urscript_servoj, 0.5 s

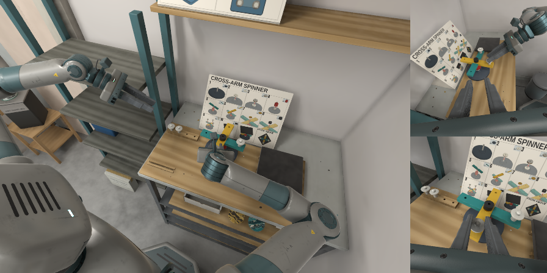R joints 71 33 -73 136 -146 90 70, 597 -39 161, 72 31 -63, 39 -92 0, 28. L joints 130 72 -113 124 -59 45 -16, 535 222 328, 37 -70 -62, -88 -47 0, 28. Torso joints 695. Camera 119 -234 851, 56 29 -77, 48 -88 2
servoj([1.2391, 0.5702, -1.2722, 2.3658, -2.5530, 1.5649, 1.2133]) # right
rq_move(199) # right
servoj([2.2720, 1.2625, -1.9742, 2.1706, -1.0331, 0.7923, -0.2798]) # left
rq_move(199) # left
set_torso([0.695])

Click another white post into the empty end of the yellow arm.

servoj([1.2829, 0.5244, -1.2477, 2.3158, -2.4846, 1.5365, 1.1614]) # right
rq_move(191) # right
servoj([2.2718, 1.2624, -1.9741, 2.1696, -1.0321, 0.7928, -0.2808]) # left
